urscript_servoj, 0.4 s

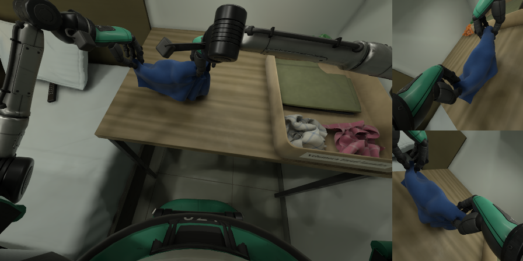R joints 90 33 -85 114 39 -77 73, 522 9 941, 16 4 -99, 96 21 17, 4, tips 21 40 123, 29 59 126, 4 60 126, -13 53 122, -28 54 109. L joints 36 39 -10 109 62 -80 -13, 545 213 940, 11 -10 -99, -76 63 -15, 2, tips 16 -44 121, 22 -60 126, 5 -61 126, -13 -53 122, -27 -54 109. Torso joints 222. Base. Head 2 52. Camera 137 3 1254, 49 3 -87, 4 -100 -1
servoj([1.5724, 0.5715, -1.4894, 1.9943, 0.6878, -1.3386, 1.2722]) # right
rq_move(245) # right
set_thumb([0.021, 0.040, 0.123]) # right
set_index([0.029, 0.059, 0.126]) # right
set_middle([0.004, 0.060, 0.126]) # right
set_ring([-0.013, 0.053, 0.122]) # right
set_little([-0.028, 0.054, 0.109]) # right
servoj([0.6334, 0.6878, -0.1760, 1.9005, 1.0785, -1.3934, -0.2307]) # left
rq_move(251) # left
set_thumb([0.016, -0.044, 0.121]) # left
set_index([0.022, -0.060, 0.126]) # left
set_middle([0.005, -0.061, 0.126]) # left
set_ring([-0.013, -0.053, 0.122]) # left
set_little([-0.027, -0.054, 0.109]) # left
set_torso([0.222])
set_base([0.000, 0.000, 0.0000])
set_head([0.0412, 0.9038])

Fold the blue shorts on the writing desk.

servoj([1.6535, 0.5706, -1.4453, 1.9165, 0.7919, -1.3334, 1.1954]) # right
rq_move(255) # right
set_thumb([0.020, 0.073, 0.105]) # right
set_index([0.020, 0.037, 0.116]) # right
set_middle([0.004, 0.047, 0.120]) # right
set_ring([-0.012, 0.052, 0.122]) # right
servoj([0.7708, 0.6646, -0.2123, 1.8800, 1.0359, -1.4573, -0.1297]) # left
rq_move(255) # left
set_thumb([0.020, -0.071, 0.106]) # left
set_index([0.020, -0.039, 0.117]) # left
set_middle([0.005, -0.047, 0.120]) # left
set_ring([-0.012, -0.053, 0.121]) # left
set_torso([0.220])
